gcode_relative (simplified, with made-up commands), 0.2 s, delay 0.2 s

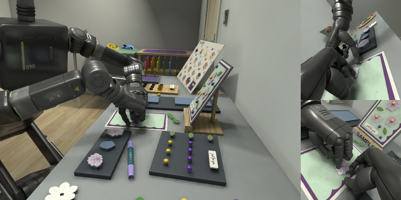R 554 28 20, -16 22 -96, 60 80 8, 4, tips 15 33 124, 16 60 125, 6 44 74, -9 41 66, -22 39 59. L 529 63 17, 32 -36 -88, -57 66 -48, 0, tips 21 -44 80, 17 -51 125, 6 -44 74, -10 -40 66, -22 -39 60. Base. Camera 956 -508 325, -50 80 -32, 84 54 3

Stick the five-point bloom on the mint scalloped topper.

T1 G91 G1 X0.0 Y0.0 Z0.0 A0.0 B0.0 C0.0 S4.1
T2 M100 (index) 0.6 2.5 -0.2
